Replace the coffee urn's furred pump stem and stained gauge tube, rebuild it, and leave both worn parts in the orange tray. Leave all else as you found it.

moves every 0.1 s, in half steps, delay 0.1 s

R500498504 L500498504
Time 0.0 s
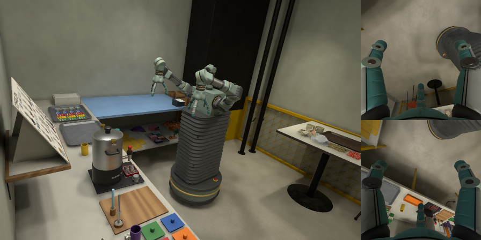C521 R467612696500600500564500423142t500418647i571541647m429541647e468574763 L543612605500600500436500577142t500582647i571459647m429459647e606577627

R500494504 L500494504
R500484504e500490494 L500484504e492488501
R502470502e500474494 L500468504e492472501
R502454502e500458494 L500452504e492456499
R502440504e502446494 L502438504e492444501
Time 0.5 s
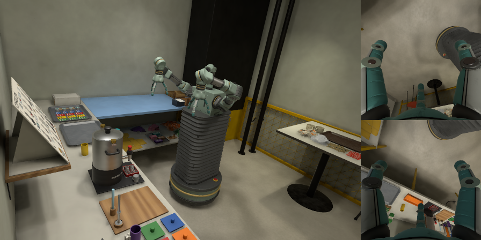C521 R467609696500600500564500423142t500418647i571541647m429541647e468570763 L543609605500600500436500577142t500582647i571459647m429459647e606573627

R500432504e506438494 L502430504e490438503
R500430504e506438494 L502430502e488438505
R500438504e504444496 L500438504e490444503
R500444504e502448496 L500442504e490446501
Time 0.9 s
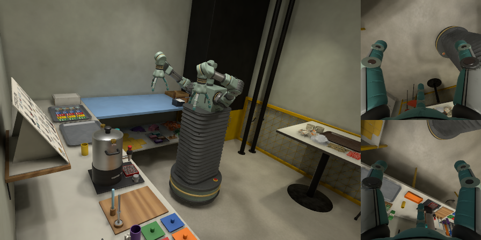C521 R467598696500600500564500423142t500418647i571541647m429541647e469560763 L543599605500600500436500577142t500582647i571459647m429459647e606563628

R500446504e500450496 L500444504e492448501
R500444504e500448496 L500444504e492448501
R500444504e500450496 L500444504e492448499
R500446504e498450496 L500446504e492448499
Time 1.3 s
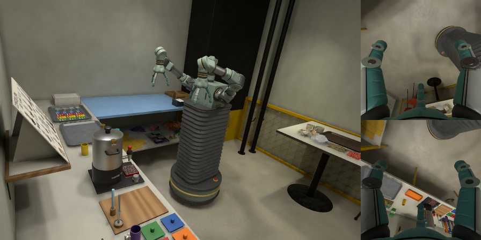C521 R467590696500600500564500423142t500418647i571541647m429541647e469552763 L543590605500600500436500577142t500582647i571459647m429459647e606554628

R500444504e500448494 L500442504e492446499
R500444504e500448494 L500442504e492446499
R500442504e500446494 L500442504e492446499
R502448504e498450496 L500448504e494450496
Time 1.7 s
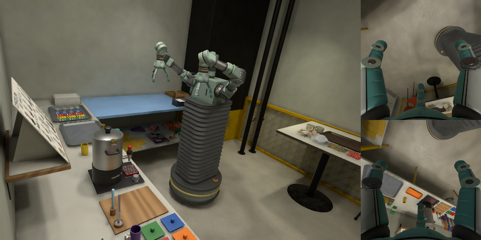C521 R467581696500600500564500423142t500418647i571541647m429541647e469543763 L543581605500600500436500577142t500582647i571459647m429459647e606545628

R502460504e494460496 L500458504e496458494
R502476504
hold
L502496502
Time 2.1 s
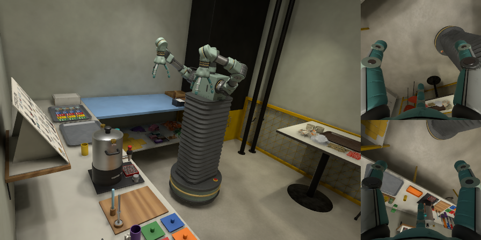C521 R467575696500600500564500423142t500418647i571541647m429541647e468537763 L543575605500600500436500577142t500582647i571459647m429459647e606540627

hold
hold
hold
hold
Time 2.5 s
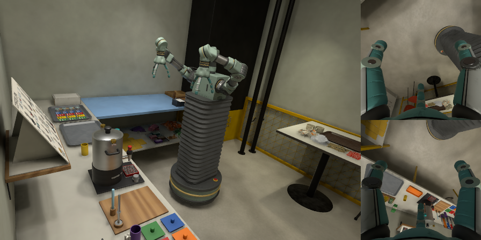C521 R467575696500600500564500423142t500418647i571541647m429541647e468537763 L543575605500600500436500577142t500582647i571459647m429459647e606540627

R501506514t500507500i494496500m506496500
R502520528t500512500i490494500m510494500
R506544556500502500500t500511500i490494500m510494500
R508568582500504500500t500509499i491495499m509495499
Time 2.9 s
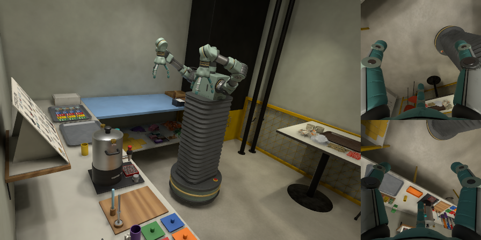C521 R467578699500600500563501423126t500429647i562535647m438535647e466539766 L543575605500600500436500577142t500582647i571459647m429459647e606540627

R512588607500506500500t500506500i491495500m509495500
R514602623498508500500t500505500i490495500m510495500
R516608631498508498500t500506500i490494500m510494500
R516610631500508498500t500507500i490494500m510494500
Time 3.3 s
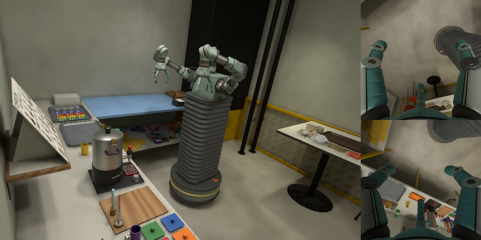C521 R469593716499600499560500420105t500436647i551529647m449529647e456552784 L543575605500600500436500577142t500582647i571459647m429459647e606540627

R516604623500506498500t500508500i490494500m510494500
R515594611t500508500i490494500m510494500
R513572587t500508500i490494500m510494500
R511550561t500508500i490494500m510494500
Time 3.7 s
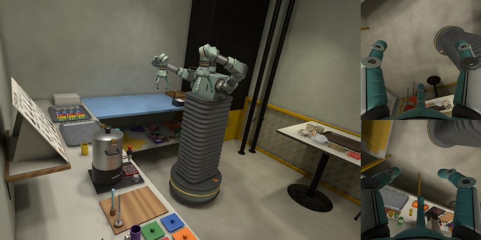C521 R471610735500600499558499419080t500446647i539522647m461522647e453564802 L543575605500600500436500577142t500582647i571459647m429459647e606540627

R507526536t500509500i489494500m511494500
R505512516t500511500i489494500m511494500
R502502506t500512500i489494500m511494500
Rt500512500i495497500m505497500
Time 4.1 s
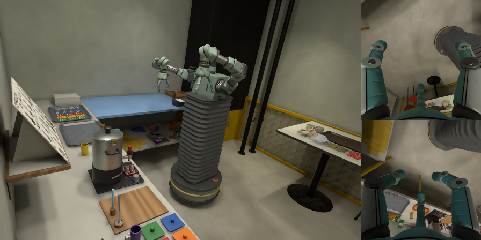C521 R472613739500600499558499419053t500458647i527515647m473515647e453567806 L543575605500600500436500577142t500582647i571459647m429459647e606540627

Rt500512500i496497500m504497500
Rt500512500
Rt500510497i485492494m515492494
Rt500503500i499500500m501500500
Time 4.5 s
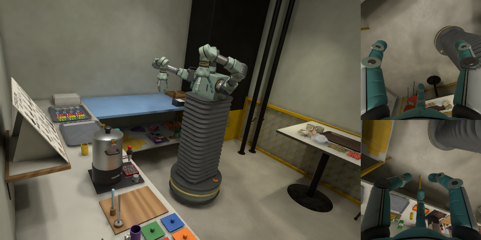C521 R472613739500600499558499419034t500473646i521512646m479512646e453567806 L543575605500600500436500577142t500582647i571459647m429459647e606540627

R502496504t500501500
R504494504
hold
R502496502
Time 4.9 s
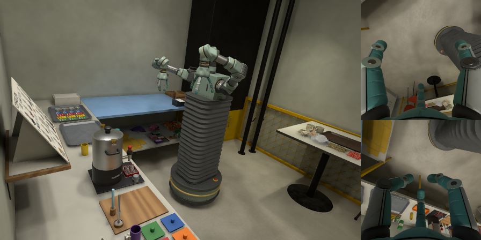C521 R472613739500600499558499419035t500474646i522513647m478513647e453567806 L543575605500600500436500577142t500582647i571459647m429459647e606540627

hold
hold
B501500500
B504502500
B509504500
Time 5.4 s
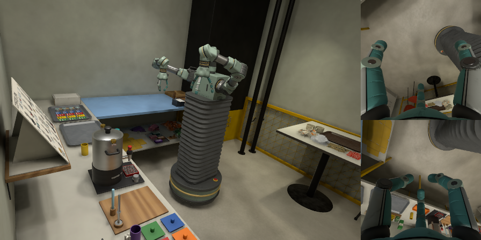C521 R472613739500600499558499419036t500474646i522513647m478513647e453567806 L543575605500600500436500577142t500582647i571459647m429459647e606540626

B514507500
B518509500
B523511500
B527513500
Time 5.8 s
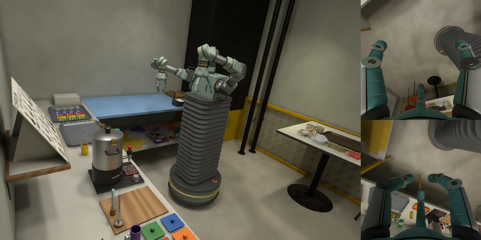C521 R468613732500600499558499419036t500474646i522513647m478513647e449567798 L539575598500600500436500577142t500582647i571459647m429459647e602540619

B531515501
B535517501
B539519500
B542521500
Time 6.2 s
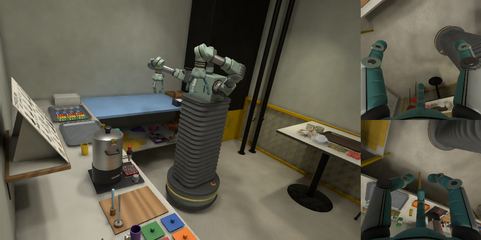C521 R462613717500600499558499419036t500474646i522513647m478513647e443567784 L533575583500600500436500577142t500582647i571459647m429459647e596540605

B546522500
B549523501
B551524500
L500498502 B553526500
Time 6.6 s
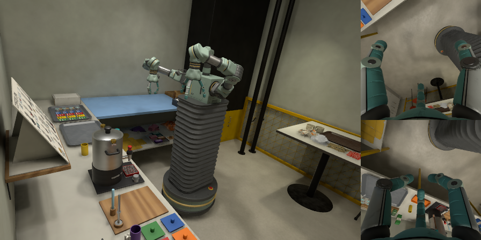C521 R452613697500600499558499419036t500474646i522513647m478513647e433567764 L524575563500600500436500577142t500582647i571459647m429459647e587540585

B556527500
B557528501
B558528501
B559528501
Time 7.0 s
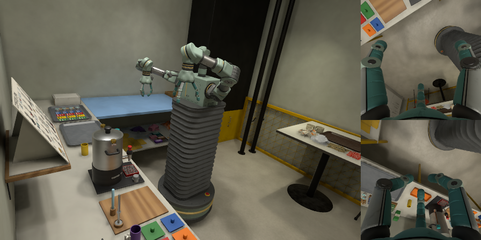C521 R442613673500600499559499419036t500474646i522513647m478513647e423567740 L513575539500600500436500577142t500582647i571459647m429459647e576540561

B560528500
R502498502500502500500 B559528500
B559529500
B558528501
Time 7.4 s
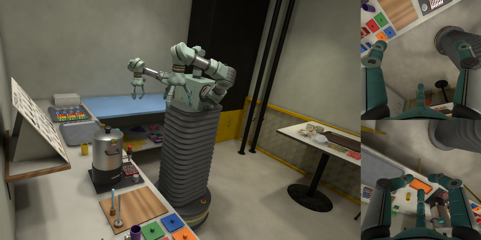C521 R430613648500600499558499419036t500474646i522513647m478513647e411567715 L502575514500600500436500577142t500582647i571459647m429459647e565540536

B557528501
B556527501
B555526500
B552525500
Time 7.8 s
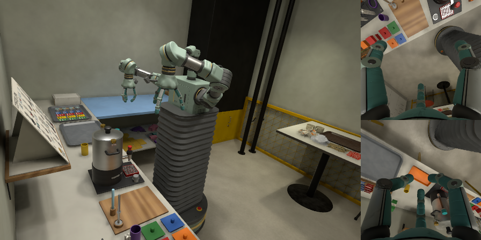C521 R420613624500600500558500419036t500474646i522513647m478513647e400567690 L491575490500600500436500577142t500582647i571459647m429459647e554540512

R500498504 B549524500
B546523501
B543521501
B540519500
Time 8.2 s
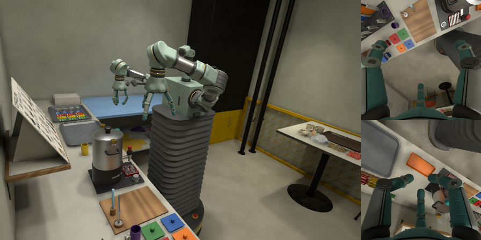C521 R411613604500600500558500419036t500474646i522513647m478513647e391567670 L483575470500600500436500577142t500582647i571459647m429459647e546540493

B537517500
B533515500
B528514500
B524512500
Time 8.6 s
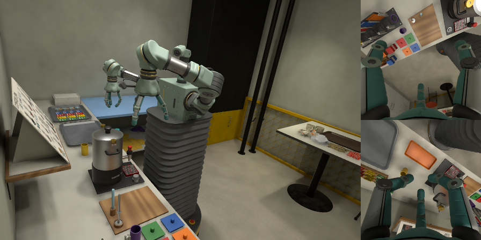C521 R404613589500600500558500419036t500474646i522513647m478513647e385567657 L476575456500600500436500577142t500582647i571459647m429459647e539540479

B519509500
B515507501
B510505500
B506503500
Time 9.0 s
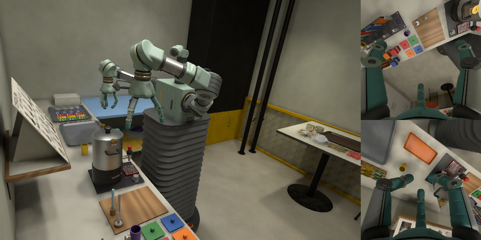C521 R401613583500600500558500419036t500474646i522513647m478513647e382567650 L474575449500600500436500577142t500582647i571459647m429459647e537540472

hold
hold
hold
hold
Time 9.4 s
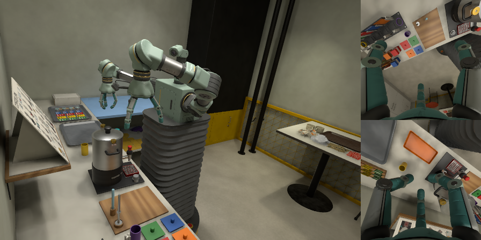C521 R401613583500600499558499419036t500474646i522513647m478513647e381567649 L473575449500600500436500577142t500582647i571459647m429459647e536540471

hold
hold
R505498486 L495506510t500492500i493504500m507504500
R511498467500504500500 L488514525500504500500t500488500i489506500m511506500
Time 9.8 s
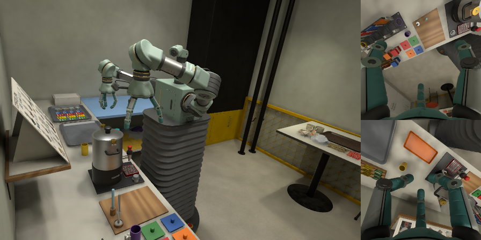C521 R401613582500600500558500419036t500474646i522513647m478513647e381567649 L473575449500600500436500577142t500580647i570460647m430460647e536540471

R521496432500516500500 L472532548500514500500t500489500i490506500m510506500
R528496397500532500500 L455550568500530500500t500491500i491505500m509505500
R537496363500550500500 L439568587500554500500t500494500i490506500m510506500
R542498342500560500500 L428580602500576500500t500495500i490506500m510506500
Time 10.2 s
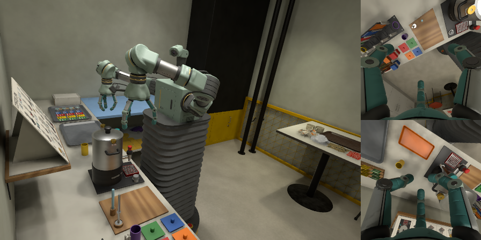C521 R405613568500600500546500411036t500474646i522513647m478513647e380566633 L466582458500600500447500585115t500567647i556467647m444467647e533544469

R544496340500558500500 L423586612500592502500t500495500i491505500m509505500
R541498354500546500500 L421590619500598502500t500493500i490506500m510506500
R533496387500528502500 L421590621502598502500t500492500i490506500m510506500
R524496424498514502500 L423588620502594500500t500492500i490506500m510506500
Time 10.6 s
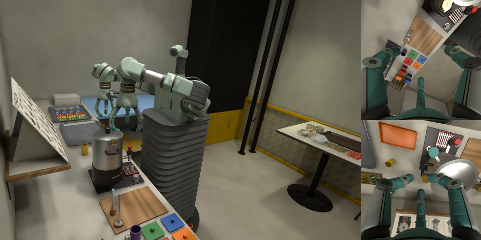C521 R411613543500600501520501402036t500474646i522513647m478513647e384566607 L453597476500600499497501600092t500559647i545474647m455474647e522550468

R513498459 L427582612500574500500t500492500i490506500m510506500
L434574601500550500500t500492500i490506500m510506500
R502498498 L448556578500526502500t500491500i489506500m511506500
L464538555t500490500i489506500m511506500
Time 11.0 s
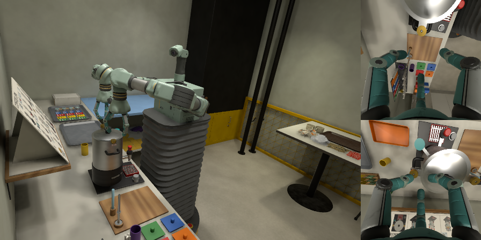C521 R412613538500600500518500402036t500474646i522513647m478513647e386566602 L442610492500600499531500595067t500549647i533481647m467481647e508555470

L482520529t500488500i489506500m511506500
L493508515t500488500i495503500m505503500
Lt500487500i496503500m504503500
Lt500490499i498501499m502501499
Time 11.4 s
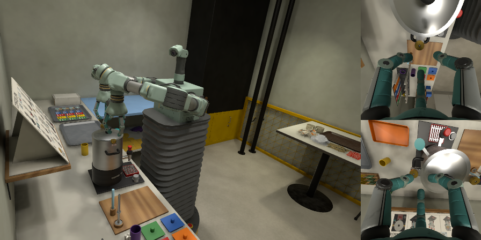C521 R413612538500600500518500402036t500474646i522513647m478513647e386566602 L439613496500600500532500595044t500534647i524486647m476486647e505557470

Lt500490497i485509494m515509494
Lt500496500i499500500m501500500
Lt500492498i491505497m509505497
Lt500483493i483509490m517509490
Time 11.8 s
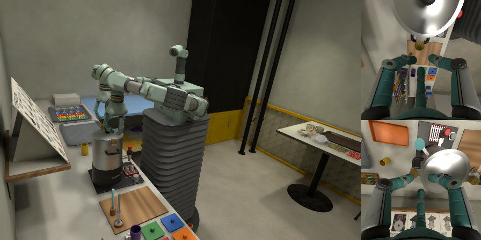C521 R412612538500600500518500402036t500474646i522513647m478513647e386566602 L439613496500600500532500595028t500525646i518490645m482490645e505557470

L504494504t500500501i505497502m495497502
Lt500506503i510494504
hold
hold
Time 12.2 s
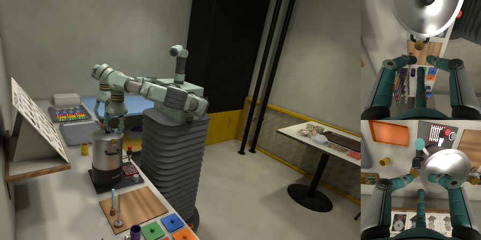C521 R413612538500600500518500402036t500474646i522513647m478513647e386566602 L440612496500600500532500595031t500525646i520488646m480488646e505557470

Lm498499500
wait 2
R495502508t500501500i499500500m501500500 L495500508t500499500i500501500
R485508515 L485508513
R477526520500500498500 L477526520500502498500
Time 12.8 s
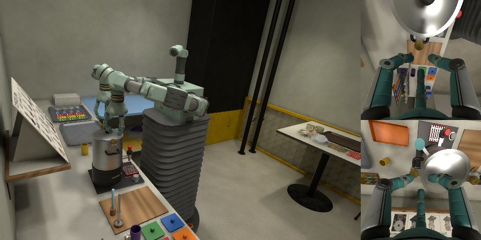C521 R412613538500600500518500402035t500474646i522513647m478513647e386566603 L439612496500600500532500595035t500525647i522487647m478487646e504557471

R474544522 L474546522e462538505
R479560518 L479560518
R489562511 L489564509
R498554504 L498554504
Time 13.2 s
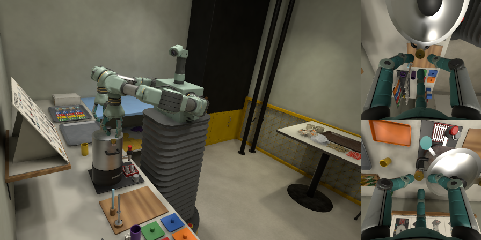C521 R408620541501600500518500402034t500475646i521513647m479513647e383572606 L435620499501600500533500595034t500525647i522488647m478487646e499563471

R504538502 L504540502
R504520502 L504522502
hold
hold
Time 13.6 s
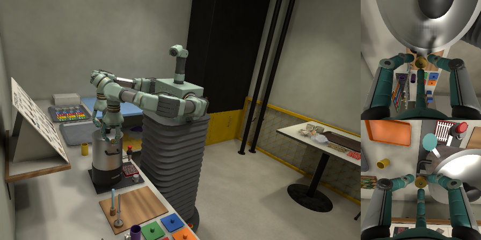C521 R408627541501600500518500402034t500475646i521513647m479513647e383576606 L435627499501600500533500595034t500525647i522488647m478487646e499566470

hold
hold
hold
Rt500508500i495497500m505497500 Lt500495500i495502500m504503500
Rt500509500 L502496502
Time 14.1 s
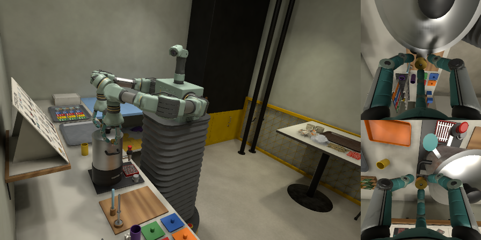C521 R408627541501600500518500402032t500476646i521513647m479513647e383576606 L435627499501600500533500595033t500524647i521488647m479487646e499566470

Rt500504500i495497500m505497500 Lt500494500
Rt500501500i495497500m505497500 Lt500495500i495503500m504502500
Rt500510495i487492493m513492493 Lt500499500m504502500
Rt500521489i475485483m525485483 Lt500498499i499501500m502501500
Rt500528483i467481473m532481473 Lt500488494i487508492m513507493
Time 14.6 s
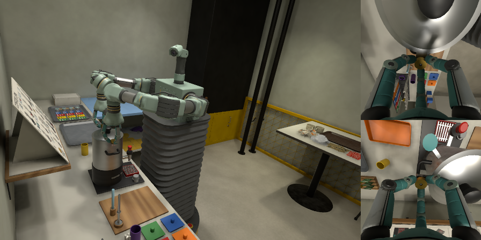C521 R408627541501600500518500402021t500482646i516510647m484510647e383576606 L435627499501600500533500595023t500520647i517490647m483490647e499566470

Rt500526485i469481476m530482476 Lt500478488i475514483m524514484
R502496502t500527484i469480475m531481475 Lt500473485i470517478m529516479
Ri469480474 Lt500473484i469518476m530517477
Rt500527483m530480475 Lt500472483i467519474m531517476
hold
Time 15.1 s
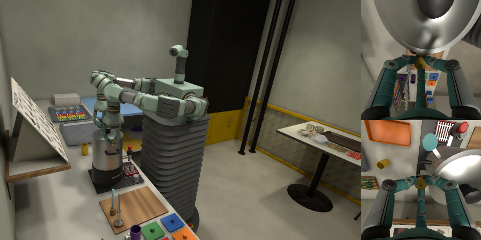C521 R408627541501600500518500402019t500483645i515510646m486510646e383576606 L435627499501600500533500594019t500517646i516491646m485492645e499567470

Li468519474
Lt500474484
R502496502500494500500 L500494500500492500500
R502496502500482500500 L500494500500482500500
R502496502500468500500 L500494500500466500500
R502496502500454500500i470479475 L500496500500454502500
R502496502500440500500 L500496500500440500500
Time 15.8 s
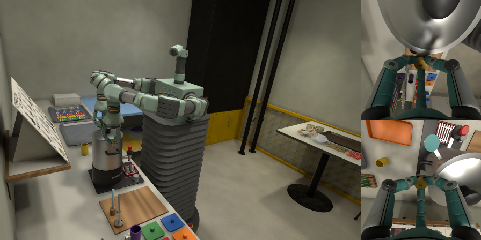C521 R408627541501600500528500404019t500483645i514511646m485509646e383575606 L435627499501600500522500597019t500517646i516491646m485492645e499567470

R502496502498428500500 L500496500500428500500
R502496502498414500500t500527484i471478475 L500494500500412500500
R502496502500398500500 L500494500498396500500
R502496502500388500500 L502494500498386500500
